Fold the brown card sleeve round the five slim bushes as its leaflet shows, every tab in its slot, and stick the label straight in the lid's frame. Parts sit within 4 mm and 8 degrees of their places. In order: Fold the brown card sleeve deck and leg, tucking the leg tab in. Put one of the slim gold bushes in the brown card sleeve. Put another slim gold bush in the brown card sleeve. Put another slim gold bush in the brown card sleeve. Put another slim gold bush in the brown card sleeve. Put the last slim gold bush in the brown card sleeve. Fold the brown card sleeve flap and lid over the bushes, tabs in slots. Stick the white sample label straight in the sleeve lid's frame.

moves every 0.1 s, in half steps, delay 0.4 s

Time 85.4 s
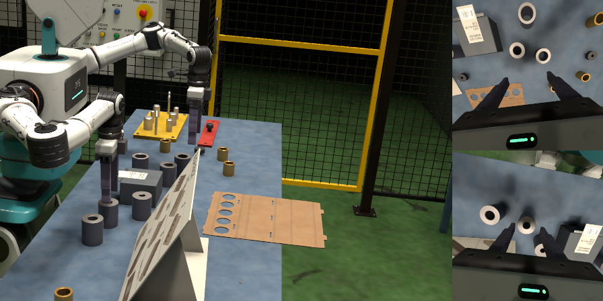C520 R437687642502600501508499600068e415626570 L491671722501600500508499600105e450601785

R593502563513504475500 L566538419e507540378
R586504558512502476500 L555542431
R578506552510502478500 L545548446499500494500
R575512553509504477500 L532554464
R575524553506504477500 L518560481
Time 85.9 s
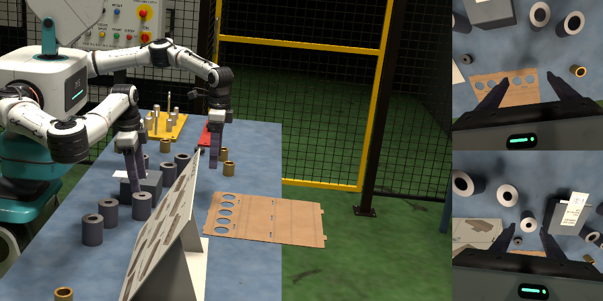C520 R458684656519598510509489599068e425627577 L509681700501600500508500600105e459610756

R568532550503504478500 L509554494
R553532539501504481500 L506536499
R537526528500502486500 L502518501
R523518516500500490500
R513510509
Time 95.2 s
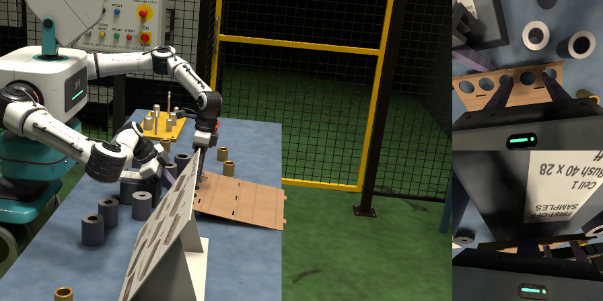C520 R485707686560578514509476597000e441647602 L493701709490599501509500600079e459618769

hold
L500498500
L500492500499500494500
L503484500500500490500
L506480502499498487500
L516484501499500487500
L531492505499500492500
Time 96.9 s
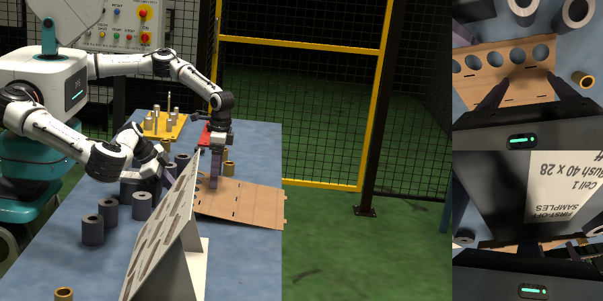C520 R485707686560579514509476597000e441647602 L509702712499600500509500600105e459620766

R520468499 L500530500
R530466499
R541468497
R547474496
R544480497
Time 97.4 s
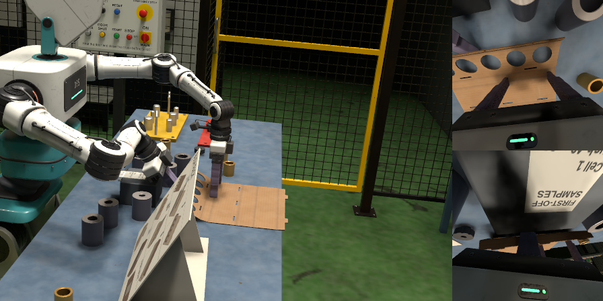C520 R488705686560579514509476597000e441646602 L510709712500600500509500600105e460624765

R536490498
R519500497 L499524502
R502504497
R484508501500500500500
R465516505500500503500
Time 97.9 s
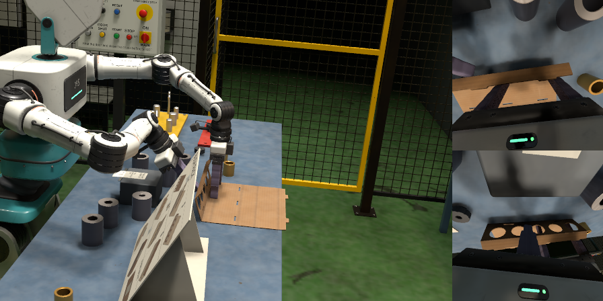C520 R497697685560579514509476597000e442641602 L510709711500600500508500600105e460625764

R458520507500498510500 L497518500
R459520510503496517500 L497508500
R466516513503496519500 L502496501
R473512510505496518500 L507480500
R480508508502496514500 L525474496
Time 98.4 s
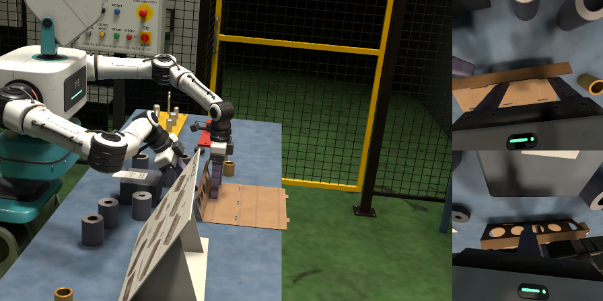C520 R494698685559579515508476597000e442641601 L510709711500600500507500600105e460624764

R485506504501498508500 L546484493
R493504503501498506500 L557498491
L556502493
L545500495
L529500496
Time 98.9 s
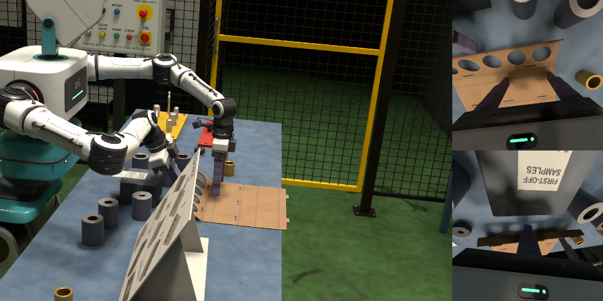C520 R486702688546587519509474596000e442642601 L513706711500600500509500600105e460624763

L517500497
hold
hold
hold
L503506500501500498521
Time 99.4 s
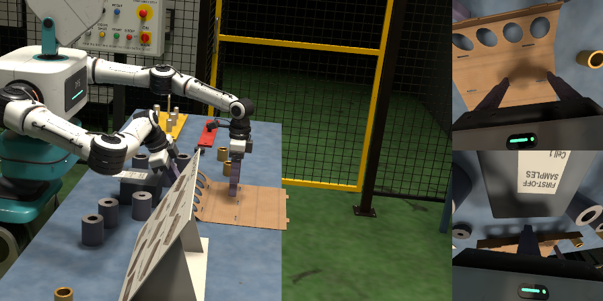C520 R485702688544588520509474596000e442642601 L525706710499600500509501600105e460629746

R501500498 L504514501
R511496498 L506522499500498500500
R522488496500498500500 L507524500
R529480496 L506520499
R535474495 L503518500
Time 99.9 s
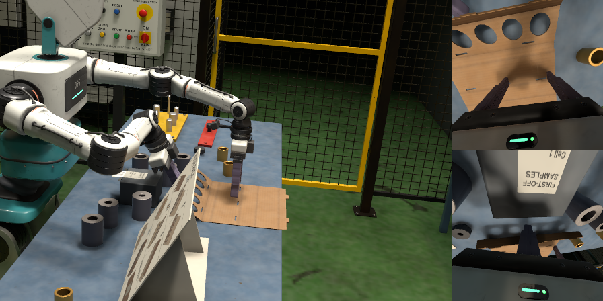C520 R485702688544588520509474596000e442642601 L526706710500600500509500600105e460630744

R541472497
R544472497 L502518501
R544474497
R547476496
R548478497
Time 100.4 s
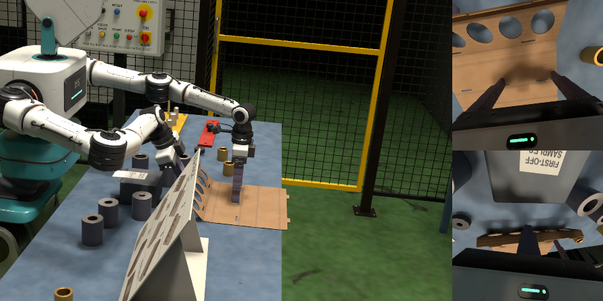C520 R491698687544588520508474596000e442639601 L527709710500600500508500600126e458633738

R548482497
R545482495
R542484495
R538490502
R531500507
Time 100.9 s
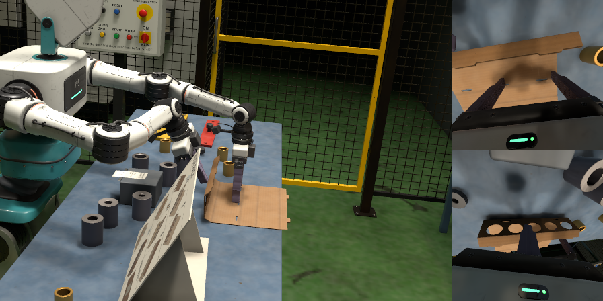C520 R502691687544588520508474596000e444635604 L527709709500600500508500600126e458634738

R524506512
R517508514 L503516500
R510508510 L503504500500500500500
R504508508 L503488502500498500500
L509458511498492499500
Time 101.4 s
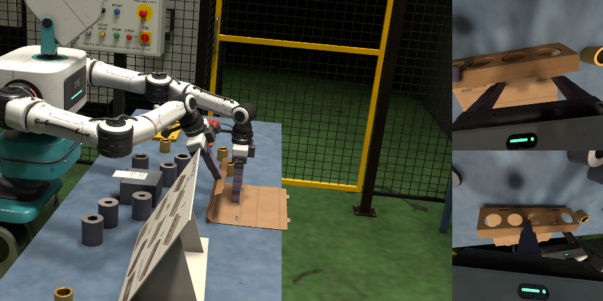C520 R512687686544588520508474596000e446633608 L527709709500600500508500600126e458634738

L514432525495482497500
Re499502502 L519426540493472495500e508448555
R500506500 L523432550494462498500
R511510498 L520444545493452500500
R522516496 L512458535492446501500
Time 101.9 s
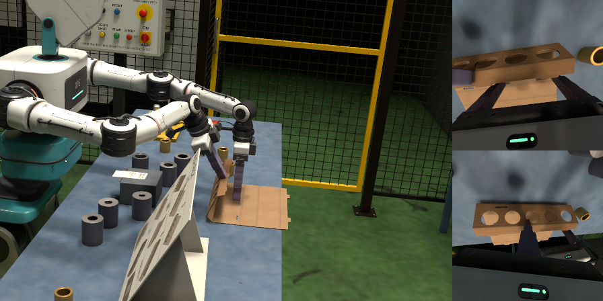C520 R515687688544588520508474596000e447633610 L528706710500600500505500600126e459631740

R532522496 L506472526495442504500
R538526495 L500480517495438507500
R537532496 L496488509495436507500
R535536495 L493494507495436507500
R529540496 L492498504495438507500
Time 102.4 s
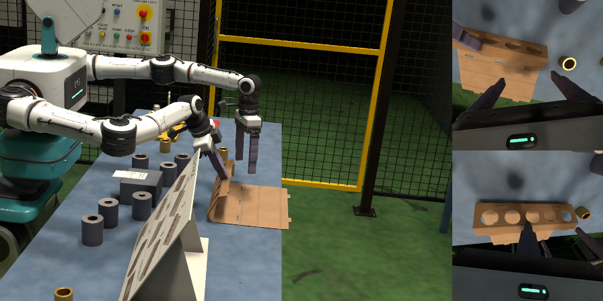C520 R517688688544587520508474596000e447634611 L533689722504600494467507594126e460621752

R525542496 L492500501495438507500e496490524
R517536497 L490502500493438507500
R511526498 L489504502494442505500
R506516499 L486510500495450507500
L485516497497462505500
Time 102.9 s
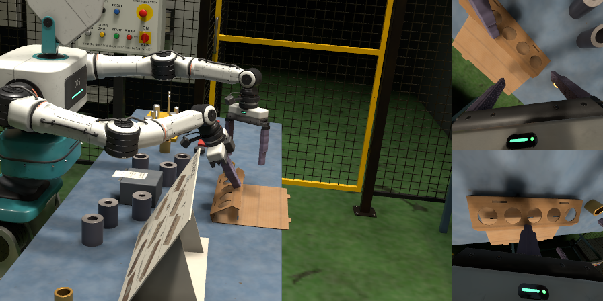C520 R527694687544587520508474596000e448637617 L532685725502600492419507559126e460619757

L481528492498476503500
L481536489499488502500e496500519
L482532490e498502513
L487520494
L494510498
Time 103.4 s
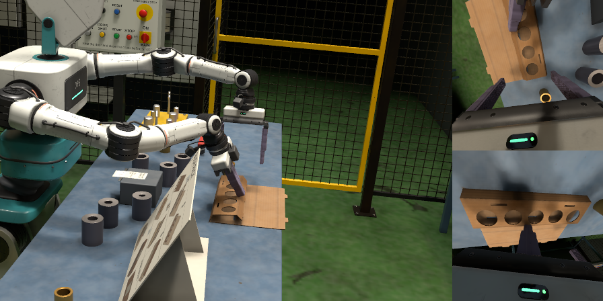C520 R530700687544588520508474596000e448639619 L528688724502599488401503513126e459618765

L498504499
hold
hold
hold
L499510502
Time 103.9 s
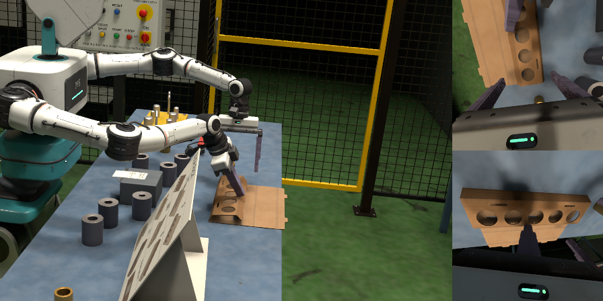C520 R530700687544588520508474596000e448639619 L525694722502599488400503508126e459619768

L496522502
L495538504
L497548505
L498548503
L499540502
R500500500 L499528502
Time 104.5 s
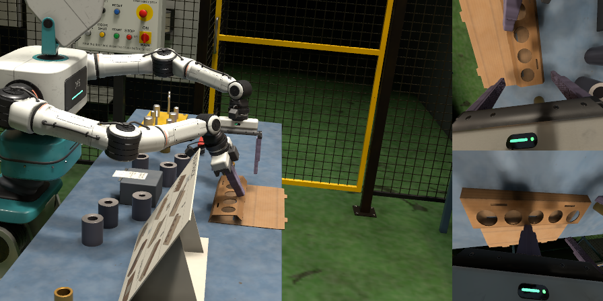C520 R530700687544588520508474596000e448639619 L524696722502599488400503508126e459620769

L500518500
L500510500
hold
hold
hold
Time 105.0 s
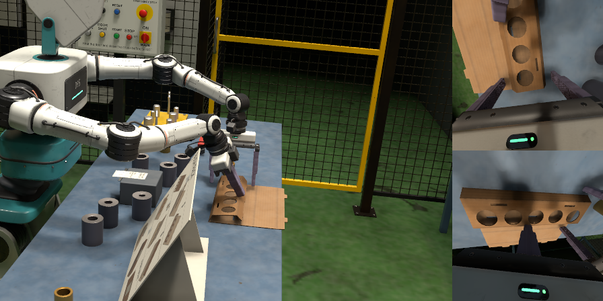C520 R530700687544588520508474596000e448639619 L523707723502599488400503508126e459626770

L497500500500500500460
R497502500 L493500500500500500460
R494502501 L490500500500500500460
R493502503 L489498502
R493500503 L490498500500500500460
R494504501 L494498498500500500490
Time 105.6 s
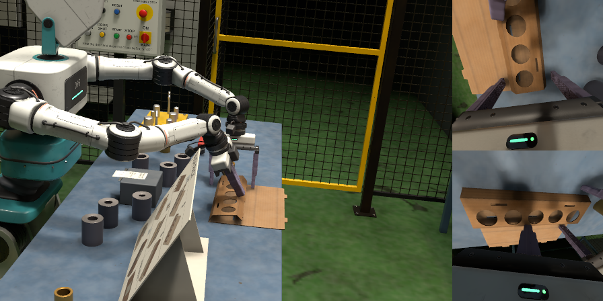C520 R530700687544588520508474596000e448639619 L523709723502599488400503508126e459627770

R493504503 L496498499500500500490
R493504503 L498498499498500499490
R492504504 L501498498498500499490
R492504504 L502498497498500499490
R492504504 L502498497498500499490
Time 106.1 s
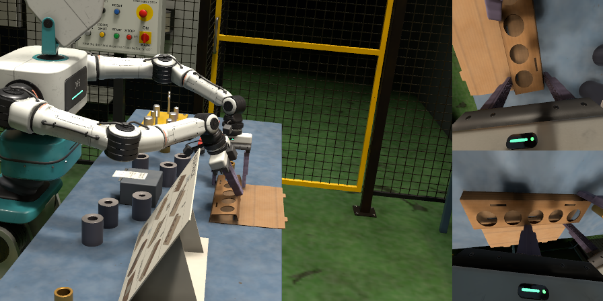C520 R528700687544587520508474596000e448639618 L520709724501599488400502507087e458626772

R494504505 L502498497498500499490
R494510505 L502498497500500500490
R494516505 L502498497500498500490e502494494
R494522505 Le500490497
R494526505
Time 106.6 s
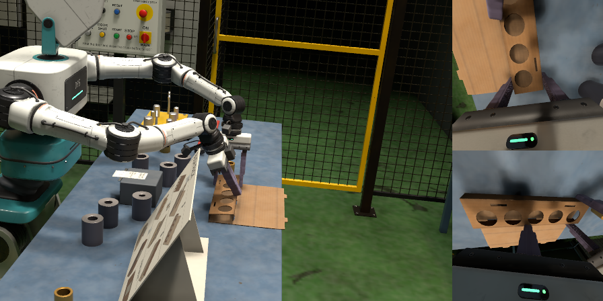C520 R527700687544587520508475596000e448639617 L520709724501599488400502508073e458626773

hold
L505496496
hold
hold
L505496496500500497510
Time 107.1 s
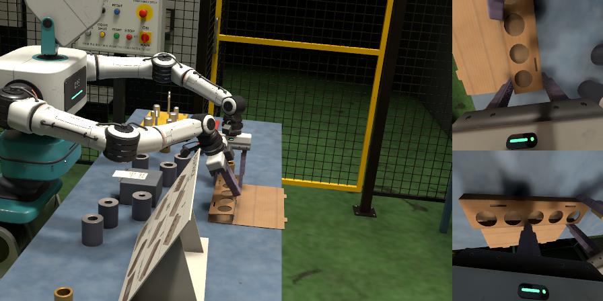C520 R527700688546587520508474596000e448640617 L520709724500599488400501508072e459625772

hold
hold
hold
R497518500
L502502501500500500492
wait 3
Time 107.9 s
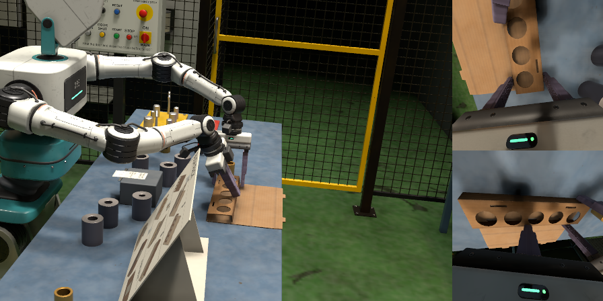C520 R527701688545587520508474596000e448640617 L520708723502599488400502508082e458625772

hold
L503502500500500500496
hold
hold
L503502500500500500490
hold
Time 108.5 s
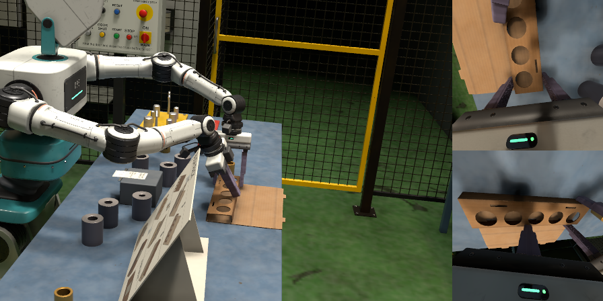C520 R527701688545587520507474596000e448640617 L520708723501599488400502508077e458625772

L504502501500500497490
L504500501499500494490
L504500501499500494490
hold
hold
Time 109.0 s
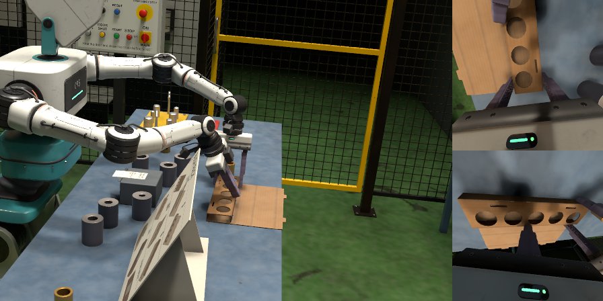C520 R527701688545587520508474596000e448640617 L520709723499599488400500508073e459625771

R497504500
R497490500
R495470494499498504500
R488450486501498506500 L502502501
R479442468502498511500 L491502499500498500500
R471442455502496518500 L483502500
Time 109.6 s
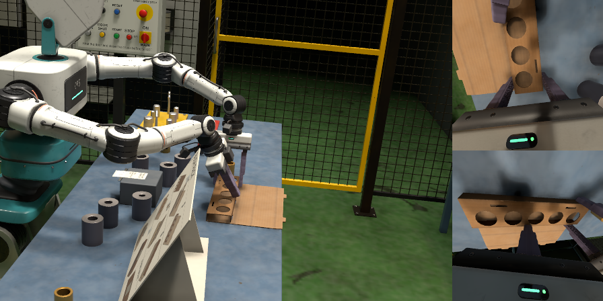C520 R526701688544587520508474596000e448640617 L520708723500599488400501508073e459625772

R471448455502494518500 L476502503
R474458464501496516500 L473502503
R483472476500498510500 L476502503
R490484486500498507500 L483502503
R496494492 L492502501
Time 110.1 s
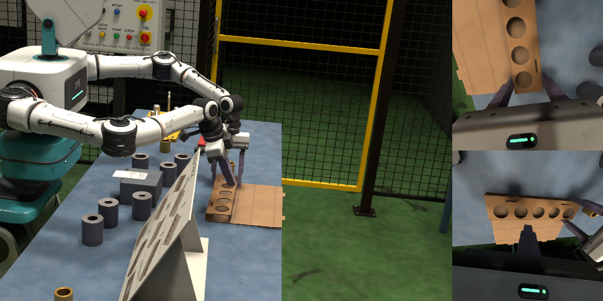C520 R521688680535591522508474596000e447634611 L518708723502599488400503507073e458624774

hold
hold
hold
R500500500500500500540 L500502500500500500519
R500500500500500500540
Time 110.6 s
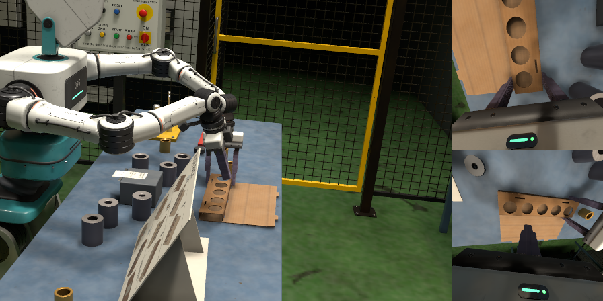C520 R517682676528593523507474596000e446630608 L513708724502599488400503507073e456622779

R501500498500500500540
R502500501500500500540
R502500501500500500539
R500500500
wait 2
R495500497 L501492498
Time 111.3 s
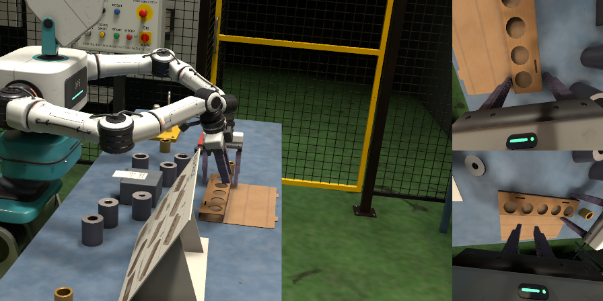C520 R518682676528593523507474596045e446630608 L513709724501599488400502507092e457623779

R486496488499500502500 L501480498500502500500
R470488477497500505500 L500460500500504500500
R451480461495500507500 L500434500500504500500
R436474448491498509500 L493414503501512498500e491454509
R425472440490498510500 L480406508501524498500
R420468437491498513500 L466416518503534500500
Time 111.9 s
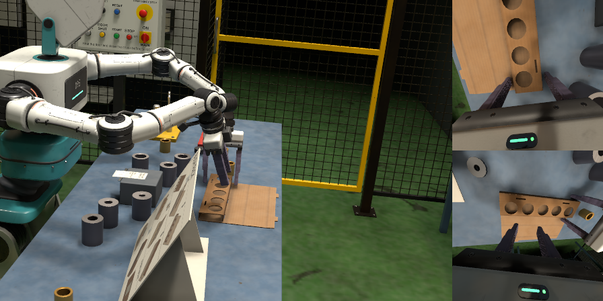C520 R516682674527593523508475596052e445630606 L514707724501599488400502508092e456622779

R418468435491498513500 L457434523504542498500
R418468435491498513500 L451452524504546498500
R418468435490498515500 L450462526504548498500
R418468435490498515500 L450470526503548500500e476482534
R419468434491498513500 L450472526504548501500
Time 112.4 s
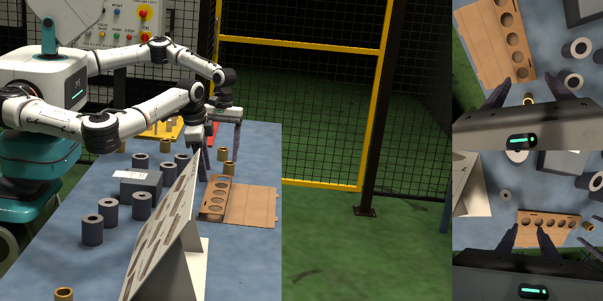C520 R499675660520597516508482598052e439626593 L510685726501599488403504525092e453611784

R419468434491498513500 L450472526506548499500
R423468439489498512500e456474465 L451472524504548498500
R432472447489500512500e459466471 L453474526503548500500
R445478457493500510500e463474476 L453474526503548500500
R460484467496498509500e469482481 L453472526506548499500
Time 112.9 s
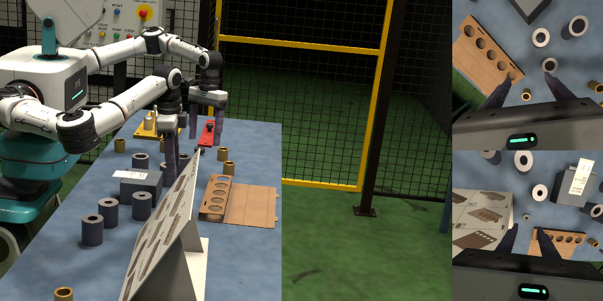C520 R477666643510599508508491599052e427621580 L496675733499600492424505565092e446606794

R473490479e480482491 L452470527506548499500
R486494488498500503500e489488495 L452472527504548498500
R495498497 L453474526503546500500
L458474522503540500500
L463480518503532500500
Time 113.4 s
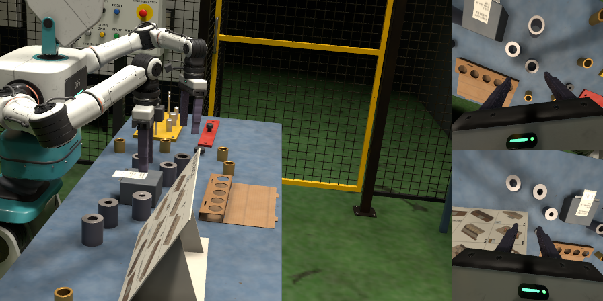C520 R461659629502600501508499600052e416615572 L483667740499600496461503592092e439604803

L474484513503524500500
L483490510502516501500
L491496506502508501500
L496498502
hold
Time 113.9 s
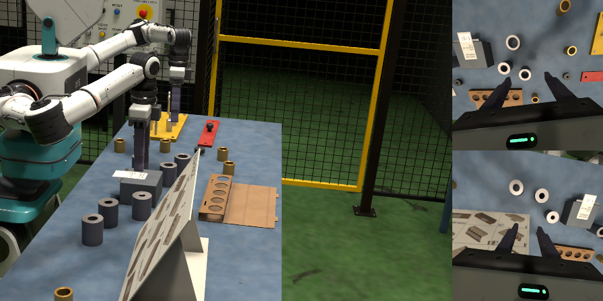C520 R459659628500600500508500600052e415614571 L471660746500600499500501600092e432604810

hold
hold
B495500500
B483500500
B467500500
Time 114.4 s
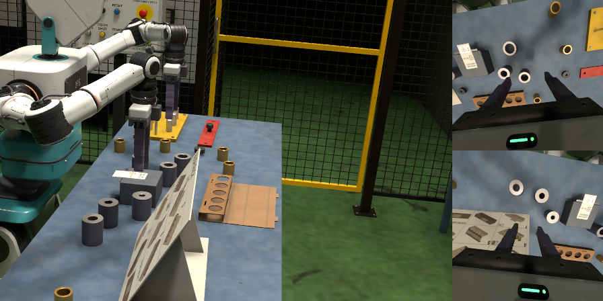C520 R459659628500600500508500600052e415614571 L468658748500600500508500600092e431604811

L493498500 B455500500
B450500500
B453500500
B463500500
B480500500
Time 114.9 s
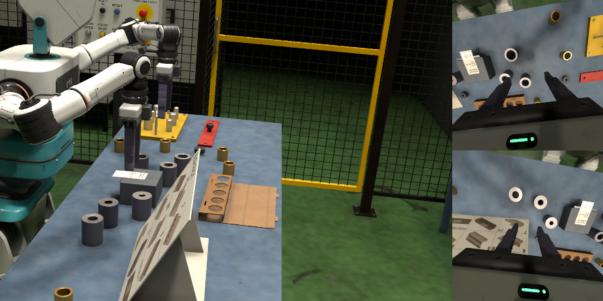C520 R450659629500600500508500600052e408614571 L459659748500600500508500600092e424604812

B495500503
B502500511
B502500522
B500500533
R498498503 L496498502 B500500543
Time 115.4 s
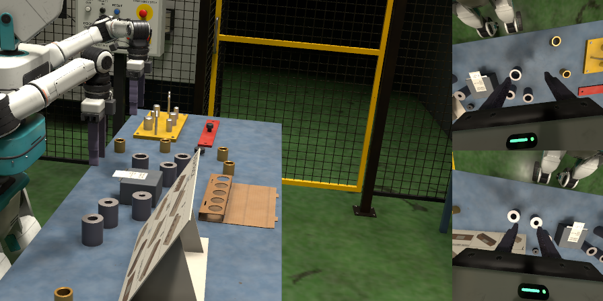C520 R430658630501600500508500600052e386614573 L439658750501600500508500600092e402604814

B500500553
B499500561
L499500502 B499500568
B500500573
R502500501 B500500576
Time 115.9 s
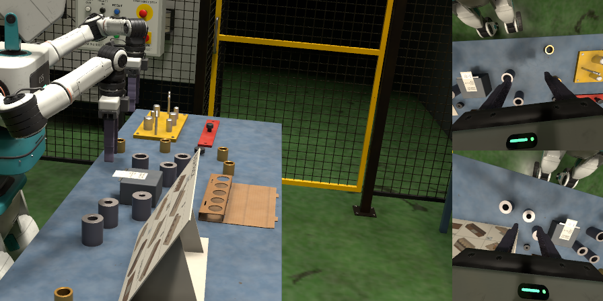C520 R438659642500600500496500600052e399614579 L433658761500600500496500600092e391604819

L502502501 B500500578
L499500502 B500500578
B500500576
B500500572
B500500567
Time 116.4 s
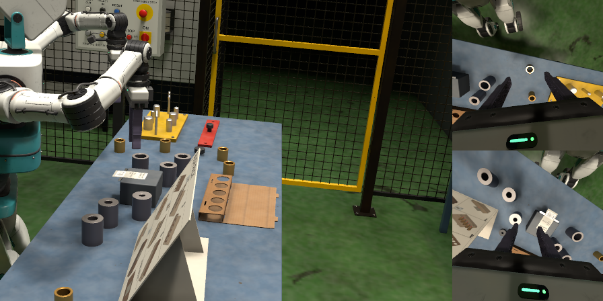C520 R450659671500600500469500595052e428614599 L413659785500600500469500595092e358604829

B500500560
R498500499 L501500498 B500500552
B500500542
R501500498 B500500532
R501500498 B500500521
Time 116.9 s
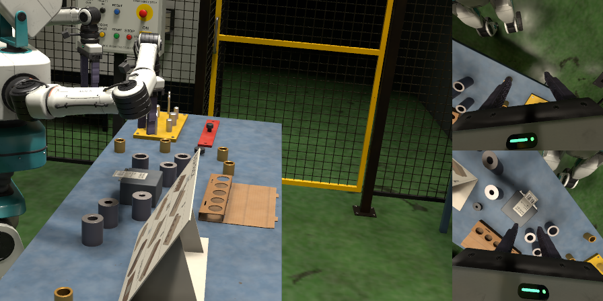C520 R453659703500600500445500583052e452614628 L386659802500600500445500583092e320604830

B500500510
R501500498 L503500500
hold
hold
hold
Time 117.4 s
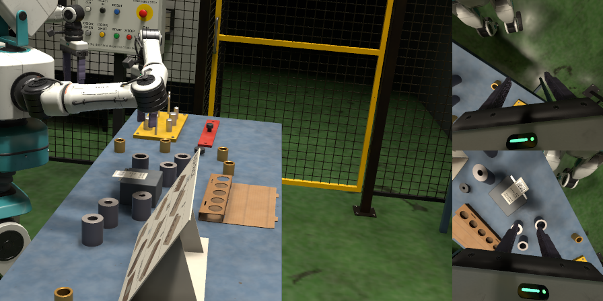C520 R451659717500600500434500575052e461614645 L373659808500600500434500576092e301604826

R501504513500498500500
R503510527501496498500
R506518551502494497500
R508524572504492498500
R511530588504490498500
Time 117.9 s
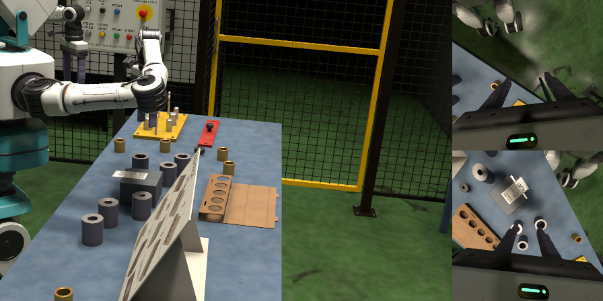C520 R452659717500600500434500575052e461614646 L373659808500600500434500575092e301604826

R513532600505488496500
R514534602506488495500
R512534601506488495500
R512534601506486495500
R513534604506486495500
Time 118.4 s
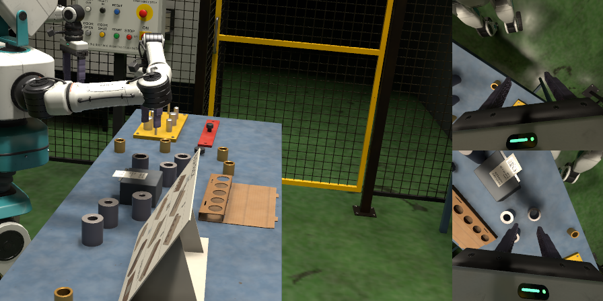C520 R454665735502600502429499570052e463615659 L373659808500600500434500575092e301604826

R513534604509488494500
R514534602509488494500
R514532602506488495500
R512532601506488495500
R512534594506488495500
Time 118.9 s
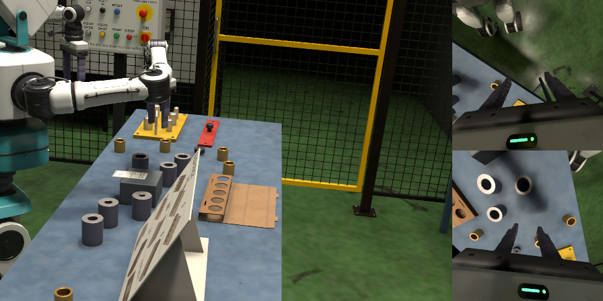C520 R457674763505600507421499561052e460618682 L373659808500600500434500575092e301604826

R511536581506490495500
R509538557506492495500
R506538533505494496500
R504532515
R502522504503498500500
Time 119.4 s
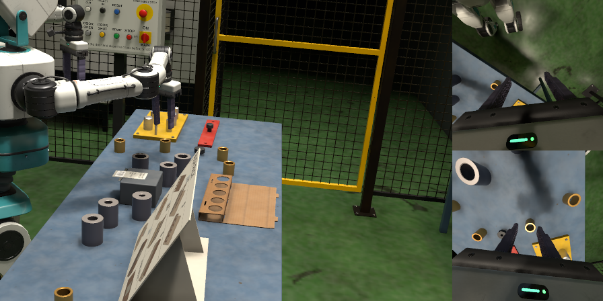C520 R460683789507599512414500552052e450622704 L373659808500600500434500575092e301604826

R499510502
R500504500
hold
hold
hold
